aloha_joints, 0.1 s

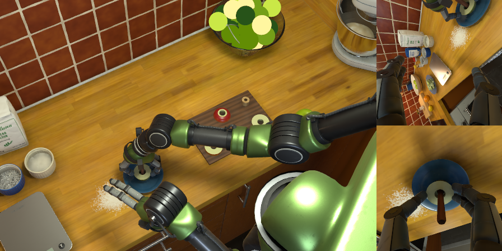R joints -34 33 49 19 -45 150, 593 156 43, 0 0 -100, -57 -82 0, 47, tips 0 -32 145, 12 32 147, -12 32 147. L joints 10 -13 133 0 -108 0, 473 293 215, 77 14 -62, -61 -11 -78, 126, tips 0 75 145, 12 -74 147, -12 -74 147. Torso joints 816. Camera 9 536 1443, 37 -36 -85, -69 -73 1
[0.180, -0.235, 2.321, 0.000, -1.887, 0.000, 1.00, 0.000, 0.075, 0.145, 0.012, -0.074, 0.147, -0.012, -0.074, 0.147, -0.596, 0.568, 0.864, 0.326, -0.794, 2.622, 0.37, 0.000, -0.032, 0.145, 0.012, 0.032, 0.147, -0.012, 0.032, 0.147, 0.816]

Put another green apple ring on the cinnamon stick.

[0.180, -0.235, 2.321, 0.000, -1.887, 0.000, 1.00, 0.000, 0.075, 0.145, 0.012, -0.074, 0.147, -0.012, -0.074, 0.147, -0.596, 0.573, 0.835, 0.334, -0.769, 2.610, 0.25, 0.000, -0.023, 0.144, 0.012, 0.025, 0.146, -0.012, 0.025, 0.146, 0.816]
